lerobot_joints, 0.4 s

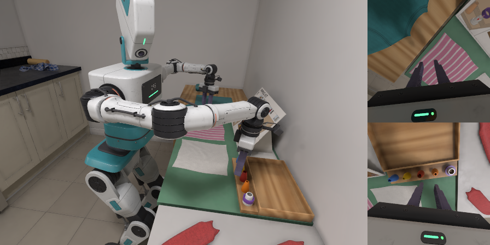R joints 99 22 -99 69 -77 87 -125, 554 -130 101, -4 4 -100, -16 -99 -3, 36. L joints 96 92 -90 117 -85 95 -98, 334 436 97, -1 -4 -100, 84 -54 1, 36. Torso joints 302. Base. Camera 475 -746 577, -21 87 -45, 96 26 5
{"right_j1.pos": 98.9, "right_j2.pos": 22.4, "right_j3.pos": -99.4, "right_j4.pos": 69.1, "right_j5.pos": -76.9, "right_j6.pos": 87.4, "right_j7.pos": -125.4, "right_grip.pos": 28, "left_j1.pos": 95.9, "left_j2.pos": 92.3, "left_j3.pos": -90.2, "left_j4.pos": 116.7, "left_j5.pos": -85.4, "left_j6.pos": 94.9, "left_j7.pos": -97.9, "left_grip.pos": 28, "t1.pos": 302.1, "forward.pos": 0.0, "left.pos": 0.0, "turn_left.pos": 0.0}

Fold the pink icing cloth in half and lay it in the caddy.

{"right_j1.pos": 97.9, "right_j2.pos": 17.8, "right_j3.pos": -98.1, "right_j4.pos": 75.3, "right_j5.pos": -74.4, "right_j6.pos": 84.0, "right_j7.pos": -98.8, "right_grip.pos": 28, "left_j1.pos": 94.6, "left_j2.pos": 93.0, "left_j3.pos": -90.4, "left_j4.pos": 115.2, "left_j5.pos": -84.0, "left_j6.pos": 92.9, "left_j7.pos": -91.0, "left_grip.pos": 28, "t1.pos": 302.1, "forward.pos": -0.2, "left.pos": 0.0, "turn_left.pos": 0.0}
